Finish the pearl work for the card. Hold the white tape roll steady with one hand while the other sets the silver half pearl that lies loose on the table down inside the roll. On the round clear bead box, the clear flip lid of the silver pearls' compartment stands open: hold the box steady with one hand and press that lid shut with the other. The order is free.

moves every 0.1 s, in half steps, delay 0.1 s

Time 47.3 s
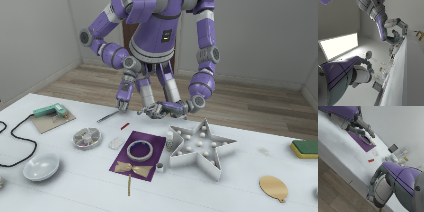C534 R463639444484599498483495402000t517537606i518557608m506544574r490540566e415572513 L496626406442546433569572489000t532422595i529390621m505460564r490463559e565588494

hold
R501500502
hold
hold
R501500502
R501500506
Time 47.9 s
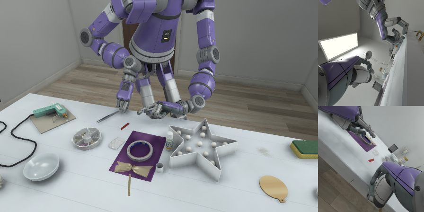C534 R463639445484599498483495402000t517537606i518557608m506544574r490540566e415572513 L496626406442546433569572489000t532422595i529390621m505460564r490463559e565588494

R501500506
R500500504
R501500502
hold
R500494500
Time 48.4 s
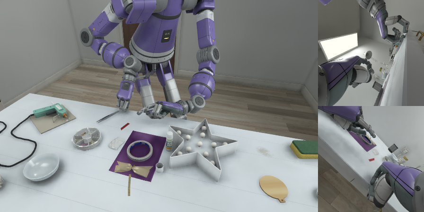C534 R463639446484599498483495402000t517537606i518557608m506544574r490540566e415572514 L496626406442546433569572489000t532422595i529390621m505460564r490463559e565588494

R499488498498500501500
R498480501487498498500
R499474503476496495500
R498472505473496492500e493466536 L500500500
R498472505471494493500e496466537
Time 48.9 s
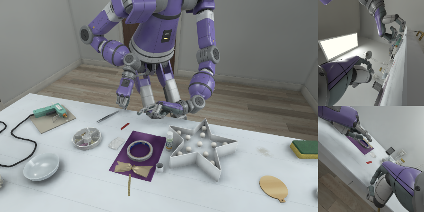C534 R463634446486598486485484403000t517537606i518557608m506544574r490540566e414567520 L496627406442546433569572489000t532422595i529390621m505460564r490463559e565588494

R498472505471494493500e501468538
R500474504474496494500
R500484504484498495500
R501496502495498498500
hold
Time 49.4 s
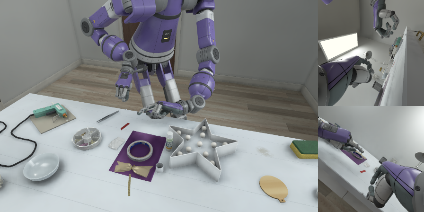C534 R463627446492594466487465407000t517537606i518557608m506544574r490540566e414561527 L496626406442546433569572489000t532422595i529390621m505460564r490463559e565588494

hold
hold
Rt501496505i499505506
Rt500483515i497519516
Rt499466518i495537517
Rt500461512i497538509
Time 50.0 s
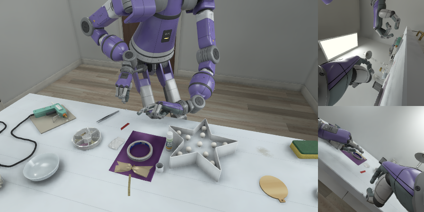C534 R463627446492593465488465407025t518521620i515577624m506544574r490540566e414561527 L495627406442546433569572489000t532422595i529390621m505460564r490463559e565588494

Rt499468503i500529500
Rt498482499
hold
hold
Rt499503501i500493502
Rt500508501i500488502
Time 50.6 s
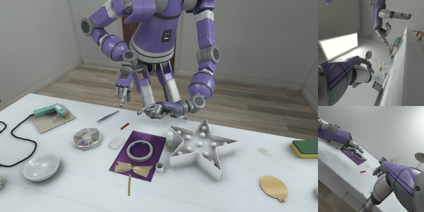C534 R463627446492593465488465407071t515489623i515606624m506544574r490540566e414561527 L496627406442546433569572489000t532422595i529390621m505460564r490463559e565588494

R500502500497500499500t500513501i500484501
Rt500513500i500488500
R498502501497500499500t500511500i500490500
Rt500511500i500488500
Rt500514500i500488500
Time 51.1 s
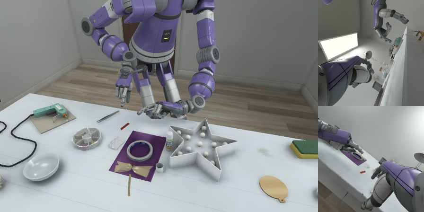C534 R463628446493593463487463408044t515505624i515585626m506544574r490540566e414561528 L496627406442546433569572489000t532422595i529390621m505460564r490463559e565588494

R500502500497500499500t500512500i500489500
Rt500510500i500488500
Rt500509500i500488500
R500500500497498499500t500509500i500489500
Rt500510500i500494500
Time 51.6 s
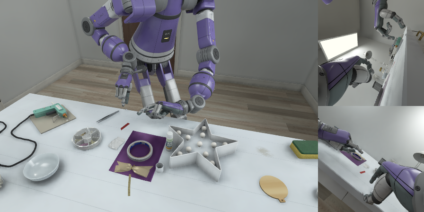C534 R463628446493592462487461409018t515522625i515566626m506544574r490540566e415561529 L496627406442546433569572489000t532422595i529390621m505460564r490463559e565588494

R500502500497500499500t500501499i500496499
Rt501510497i502487496m500500498r500500498
R501502502498500501500t500503500i500499500m499500500r500500499
Rt500502501r500500501
R500500500497500499500t500500502m500500501r500500501
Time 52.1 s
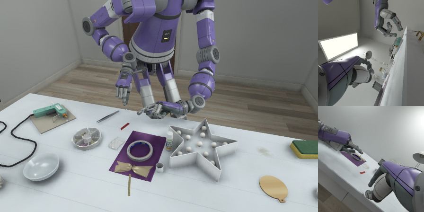C534 R463628446493591460488459409003t515532623i516557624m506544574r490540565e415561529 L496627406442546433569572489000t532422595i529390621m505460564r490463559e565588494

Rt501505499i501495499m500500499
R500502500497500499500t500502500i500501500m501500500
R500502500
R500504500m500500501
R500506500
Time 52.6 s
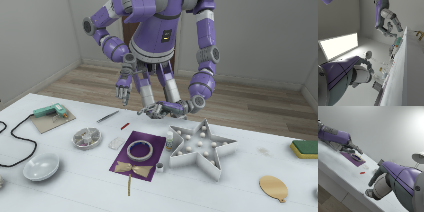C534 R463629446494591458488458410004t515533624i516560625m507544574r490540566e416561530 L496627406442546433569572489000t532422595i529390621m505460564r490463559e565588494

R500506500
R500508500
R500508500
R500506500
R500506500
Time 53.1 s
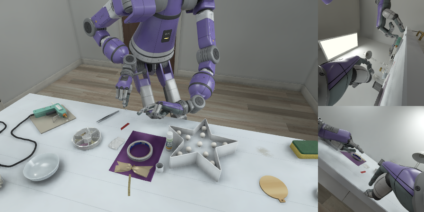C534 R463631446494591458488458410005t515532625i516561625m506544575r490540566e416562530 L496627406442546433569572489000t532422595i529390621m505460564r490463559e565588494

R500508500
R500508500
R500506500
R500506500
R500508500
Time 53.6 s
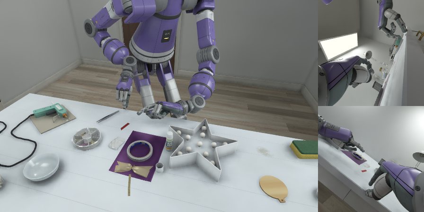C534 R463633446494591458488458410005t515532625i516561625m506544575r490540566e417563530 L496627406442546433569572489000t532422595i529390621m505460564r490463559e565588494

R500508500
R500506500
hold
hold
hold
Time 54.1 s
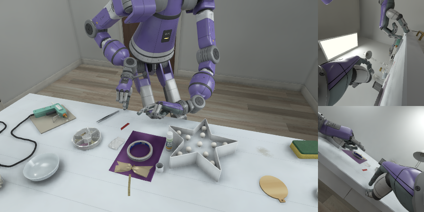C534 R463634446494591458488458410005t515532625i516561625m506544575r490540566e417564530 L496627406442546433569572489000t532422595i529390621m505460564r490463559e565588494

R503504501
R504508502
R504508502
R501508502
R500506500
hold
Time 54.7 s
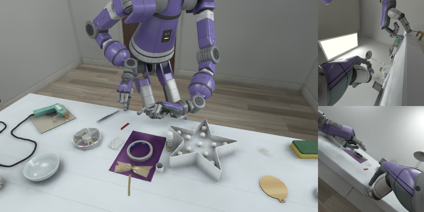C534 R464636446494591458488458410005t515532625i516561625m506544575r490540566e418565530 L496627406442546433569572489000t532422595i529390621m505460564r490463559e565588494

hold
Rt500504500i500498500
Rt500505499i500497499m500500499
Rt501513496i502489496m500500497r500500498
Rt500502500i500499500m500500499r501500500
Rt500507498i501493498m500500499r500500499
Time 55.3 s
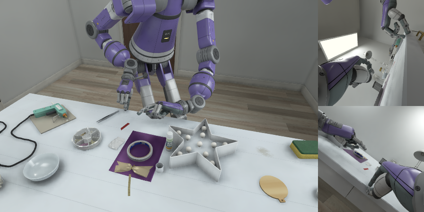C534 R464636446494591458488458410000t515539623i516556624m506544573r490540565e419565530 L496627406442546433569572489000t532422595i529390621m505460564r490463559e565588494

Rt500503499i500497499m500500498r500500498
Rt501504499i501495499m500500497
Rr500500498
Rm500500498r500501498
Rt500504499
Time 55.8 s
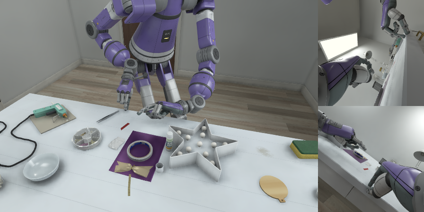C534 R464636446494591458488458410000t515540624i517556625m506544569r490541561e418565530 L496627406442546433569572489000t532422595i529390621m505460564r490463559e565588494

Rm500500498r500501498
Rt500505499i500495499m500500498r500500498
Rt500503499i500496499m500500497r500500498
Rt500501499i500498499m500500498
Rt501500500i500499500m500499500
Rm500500502r500500501
Ri500500499m500500503r500500502
Rt500500501i500500499r500500503
Rt500499500r500500502
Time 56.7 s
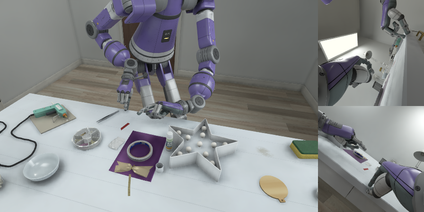C534 R464636446494591458488458410000t516539624i516557625m506544569r490541561e418565530 L496627406442546433569572489000t532422595i529390621m505460564r490463559e565588494

Rt500500499i500500501m500500499r500500499
Rt500500499
Rt500499500i500501501
Rt500498500i500502500
Rt500497500
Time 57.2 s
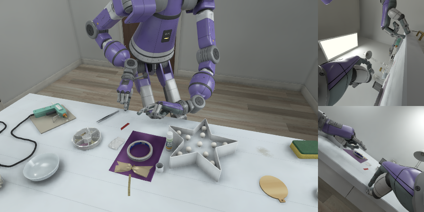C534 R464636446494591458488458410000t515537624i516558626m506544569r490541561e418565530 L496627406442546433569572489000t532422595i529390621m505460564r490463559e565588494

Rt500498500
Ri499502500
hold
R500500500494500501500i499502500e497500499
R501502502489498501500i500501500e505504502
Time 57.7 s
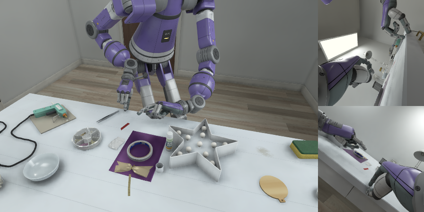C534 R464636446493590457488456411002t515535624i516560625m506544569r490541561e418565530 L495627406442546433569572489000t532422595i529390621m505460564r490463559e565588494

Rt500499500m500500502r500499502
R500500500497500499500r500499504
Rm500500502r500499504
Rm500500502r500500503
Rt500501500i500498500m500500504r500500502
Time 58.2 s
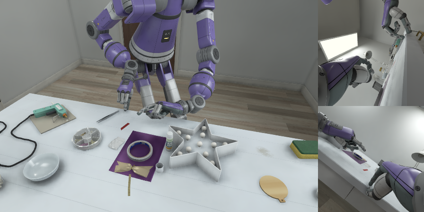C534 R464636446494588453488453413003t515534624i516560625m507544571r490540565e419566531 L496627406442546433569572489000t532422595i529390621m505460564r490463559e565588494

Rt500500501i500499500m500500503
Rt500500501m500500501r500500499
Rt500499500i500499500m500500501r500500501
Rt500501500i500498500m500500499r500500499
Ri500499500m500500501r500500501
Rt500502500m500500499
Rt500501500m500500501
hold
Rt500501500
Ri500499500
hold
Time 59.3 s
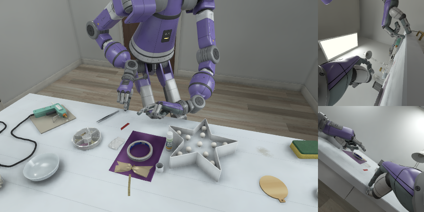C534 R464636446494588453488453412000t515536624i516558626m507544575r490540566e419566531 L496627406442546433569572489000t532422595i529390621m505460564r490463559e565588494

hold
hold
R500496500
R500494500
hold
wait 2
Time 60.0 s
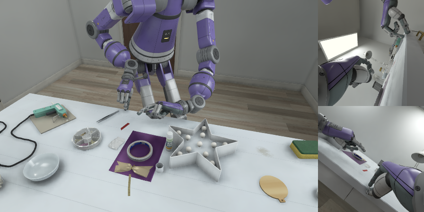C534 R464635446494588453488453412000t515536624i516558625m507544575r490540566e419565531 L496627406442546433569572489000t532422595i529390621m505460564r490463559e565588494

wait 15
R500496500 L500488500505494502500e521504509
R500490500 L499478503512488500500e541506516
R500484500 L500470504519482501500
R500480500 L499466503523478501500
R502482499 L498476501526476501500
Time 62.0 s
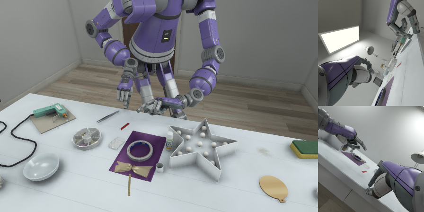C534 R464632446494588454488453412000t515536624i516558625m507544575r490540566e418564531 L496621407450555433569572508000t532422595i529390621m505460564r490463559e574589498

R503482494500498500500 L501488497528476500500
R503486485503494501500 L502498495526476501500
R504490470505490502500 L502504492525476500500
R509494451505484502500 L501510490527476499500
R513496438507480501500e463508422 L503512489526476501500
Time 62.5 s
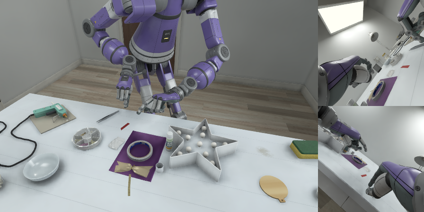C534 R465629440496590456495456410000t515536624i516558625m507544575r490540566e414564525 L497621405465571439563566541000t532422595i529390621m505460564r490463559e578587497

R515494429510478501500e457502403 L501516490526476501500
R513494430511478503500e462496400 L500518488525476500500
R514496432510478501500e467488397 L502518487525476500500
R514496432510478501500e470480395 L503518489528478500500
R513494430510476501500 L502520487528476500500
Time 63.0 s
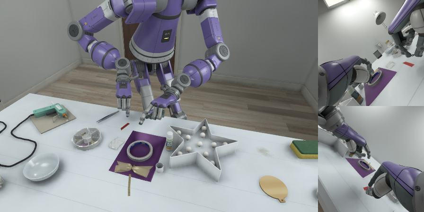C534 R470628421503593464515464408000t515536624i516558625m507544575r490540566e404562497 L498626403476584452550553569000t532422595i529390621m505460564r490463559e575584492

R514496428513476502500 L502524487525476500500e480488477
R515496429512478500500 L502528492520482498500
R515496429510478501500 L503530494513488499500
R517496433510478501500 L501526497
R520496434510478501500 L500520500
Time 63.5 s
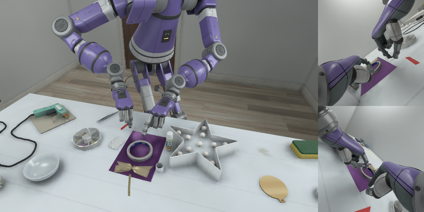C534 R475627401509597477538475411000t515536624i516557625m507544575r490540566e403552469 L498634401483591463538541583000t532422595i529390621m505460564r490463559e570583489

R521496435509480504500 L500512500
R522496437509480504500 L500504500500500500500
R523496439508482502500
R526498440506484503500
R528498443507484505500
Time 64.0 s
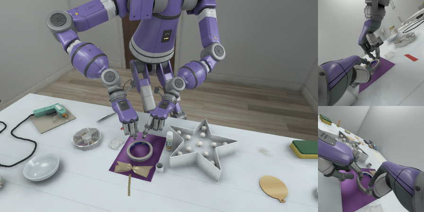C534 R480627386508598485552483416000t515536624i516557625m507544575r490540566e410547451 L498635401483591463538541583000t532422595i529390621m505460564r490463559e569584490

R526500453509484504500
R519506469510486506500
R512510480511486507500
R506512490509490508500
R503512498508492507500
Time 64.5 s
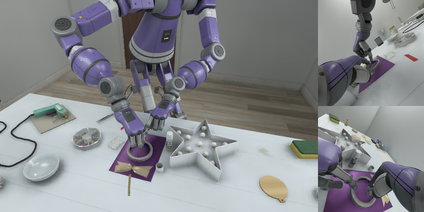C534 R484629378503600495563494423000t515536624i516557625m507544575r490540566e416550443 L498635401483591463538541583000t532422595i529390621m505460564r490463559e569584490

hold
R500500500
R500500500
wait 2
L500504500
L500510500
R500504500501500502500 L500512500
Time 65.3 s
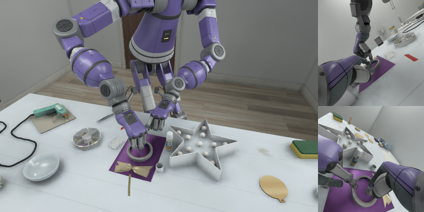C534 R485630378502600497565496424000t515536624i516557625m507544575r490540566e417550443 L498636401483591463538541583000t532422595i529390621m505460564r490463559e569584490

R502506499504500502500 L500510500
R502510499505500504500 L500510500
R502512499505500504500 L500510500
R502512499505500504500 L500506500
R499512498505500504500
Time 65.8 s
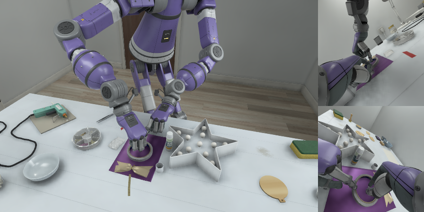C534 R485632378499600501565501424000t515536624i516557625m507544575r490540566e419553442 L498639401483591463539541583000t532422595i529390621m505460564r490463559e567585490

R499510498 L500502500
R500506500
R500504500
R500504500
hold
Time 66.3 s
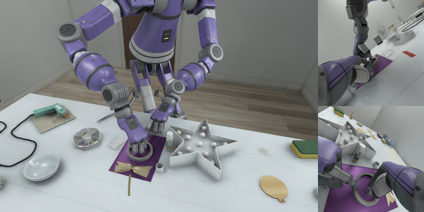C534 R485634378498600502565503424000t515536624i516557625m507544575r490540566e420554441 L498639401483591463538541583000t532422595i529390621m505460564r490463559e567585490

hold
R500504500 L500502500
R500506500 L500504500
L500504500
Ri500501501
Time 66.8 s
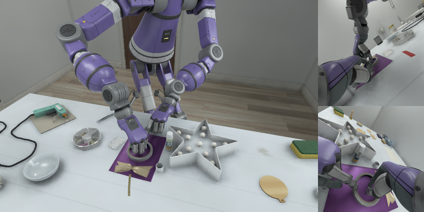C534 R485634378498600502565503424000t515536624i516556625m507544575r490540566e420554441 L498639401483591463538541583000t532422595i529389621m505460564r490463559e567585491

Ri500502501
hold
hold
Li499502501
Rt499499500i499504501
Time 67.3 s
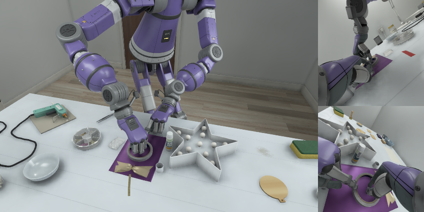C534 R485634378498600502565503424000t515536624i516556625m507544575r490540566e420554441 L498639401483591463538541583000t532422595i529389621m505460564r490463559e567585491

R499504503t500494500i499510500
R498504504i498511500 Li500503501
Ri498512500
hold
Rt500498500i499509501
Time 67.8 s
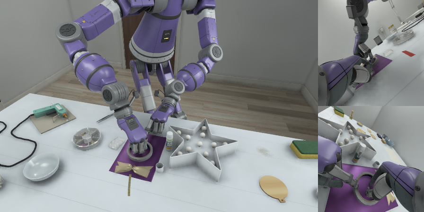C534 R484634378498600502565503424006t515532624i515562624m507544575r490540566e420554441 L498639401483591463538541583000t532422595i529389621m505460564r490463559e567585491

Rt500498500i499508501 Li500503501
R499502498t500502500i499506501m500500499
Ri500502501r500500499
Ri500501501m500500498 Li500503501
Ri500500501
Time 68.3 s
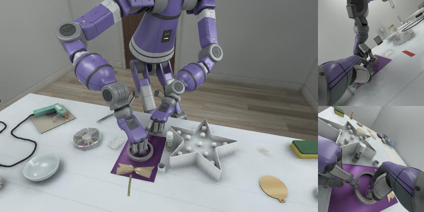C534 R484634378498600502565503424006t515533624i516565625m507544574r490540565e420554441 L498639401483591463538541583000t532422595i529390621m505460564r490463559e567585491

R500492500t500505498i500496499m500499498r500500499
R500476500t500497500i500500501m500499500 Li500504501
R499456498i500499500m499500502r500500501
R497444499
R486442503499498498500 L500494500
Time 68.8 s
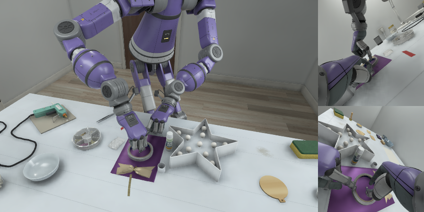C534 R484627378497600502565503424007t515531624i516564625m506543574r490540565e418549441 L498639401483591463538541583000t532422595i529390621m505460564r490463559e567585491

R471450510497496495500 L500480500
R444464515492494491500 L500464500
R418474521490490487500 L497452499i500498500
R424484520491492489500 L496460500500502500500i500497499
R450492512493496492500 L493478504498504501500e513488490
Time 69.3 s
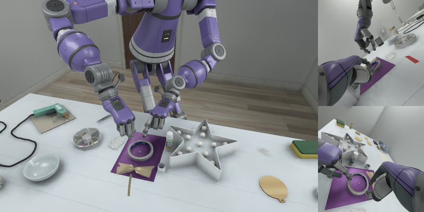C534 R469616382506600495569493428008t515530624i516563625m506544574r490540566e409528447 L498631401483591463539541583000t532422595i529392622m505460564r490463559e571583489

R469496511495496496500 L495488503498506501500
R473496506496496498500 L492490502499506503500
R472496507498496497500 L490490503498504501500
R471496505497498495500 L490488503498504501500
R472496507495498496500 L492488502498506501500
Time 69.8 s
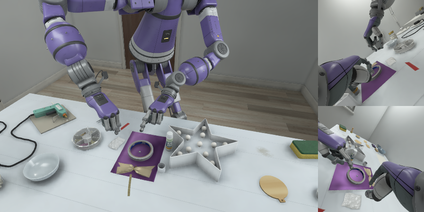C534 R461615384509599492571488430008t515530624i516563625m506544574r490540566e406523450 L496628402480590462542543580000t532422595i529391621m505460564r490463559e573581487

R470496508496496498500 L492490502498506504500
R465496508495496496500 L487494505498508504500
R464496509495496496500 L485496506497508502500
R465496508495496496500 L485496506497508502500
R465496511497496495500 L485498506498510504500
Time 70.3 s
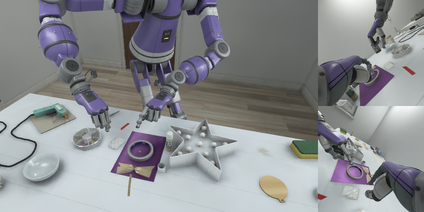C534 R452614386514598487572481433008t515530624i516563625m506544574r490540566e402524457 L492625403475589461547546576000t532422595i529391621m505460564r490463559e573580487

R466494510496496493500 L485498506496510505500
R445492513493494492500 L479496507493514504500
R417488519489492488500 L467494512491522505500
R414488523488490486500e483546567 L459490516491526508500e498490492
R433492520490492490500e492546551 L459492516491526508500e491490489
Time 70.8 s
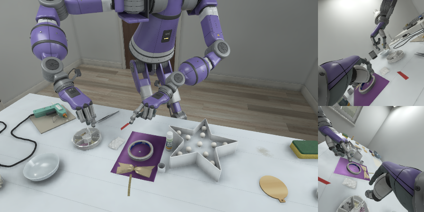C534 R437611389523596482574471439008t515530624i516563625m506544574r490540566e398532472 L486624406466585461555552565000t532422595i529391621m505460564r490463559e572579485

R458494510494496494500e496532530 L464494513492524507500e489490485
R483498503 L471496510494518506500e489490488
L481496506496512505500
hold
hold
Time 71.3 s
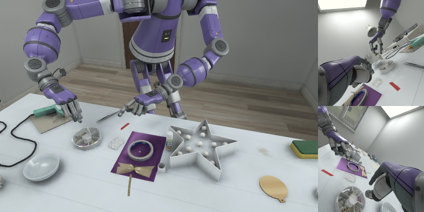C534 R429610391527594479574466442008t515530624i516563625m506544574r490540566e397536476 L477622409455581462562559552000t532422595i529391621m505460564r490463559e570577483

L500500500
R500500500t506502500i499504501m500500502
Rt529515496i499525501m500500516r500499508
Rt546533484i501553492m498531546r498511536
Rt544549468i505566478m497584542r494555553
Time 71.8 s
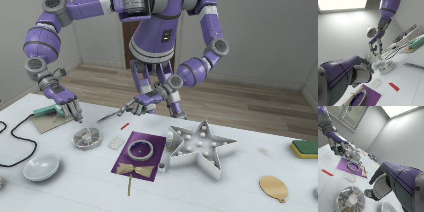C534 R429610391527594479574466442008t533537623i515578627m506543585r490539571e397536476 L477622409455581462562559552000t532422595i529391621m505460564r490463559e570577483

Rt519556457i510550476m497604511r493597528
Rt495545463i509526483m501576485r494594494
Rt488525480i507509492r498547484
Rt491508494i502501500m501509492r500511492
Rt497492506i494477517m500480513r501490507
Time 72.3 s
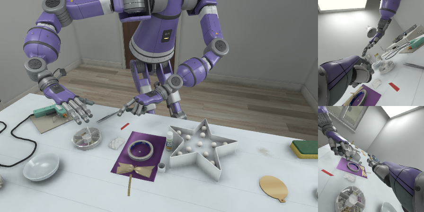C534 R429610391527594479574466442026t559602575i526639602m504648607r483639604e397536476 L477623409455581462562559552000t532422595i529391621m505460564r490463559e570577483

Rt494478512i490443527m499426515r502451516
Rt484464512i493421520m501399481r506412493
Rt471456501i498432505m502423456r507416457
Rt471462494i501462497m502467458r504452448
Rt481478494i501485497
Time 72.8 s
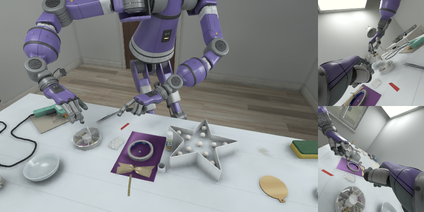C534 R429610391527594479574466442000t536562587i517556627m505546587r489543587e397536476 L477623409455581462562559552000t532422595i529391621m505460564r490463559e570577483

Rt492491496i500496499
Rt498498499i500496499m500499495r500500497
R500498500t498498499
L500498500
Re499506503 Le508508493
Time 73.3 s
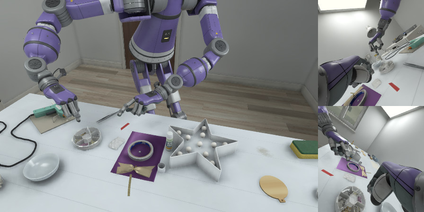C534 R429610391527594479574466442000t522545581i517549625m506543575r490540566e397536476 L477622409455581462562559552000t532422595i529391621m505460564r490463559e570577483

Rt499499499e498510505 Le513514490
R500498500e499512507 Le516516488
Re499512507 L501496497e515514487
Re499516507 Le517516486
Re500518509 Le517518486
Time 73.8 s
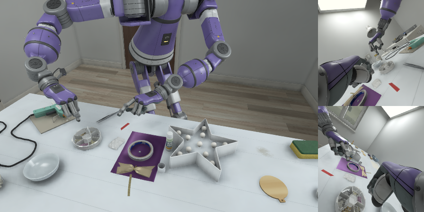C534 R429610391527594479574466442000t521544580i517548625m506543575r490540566e397539478 L477622409455581462562559552000t532422595i529391621m505460564r490463559e574581480

Re500518509 Le517520486
Re500520509 Le518520483
Re500520509 Le517520481
Re500522509 L500498500e515520482
Re502522508 Le513520483
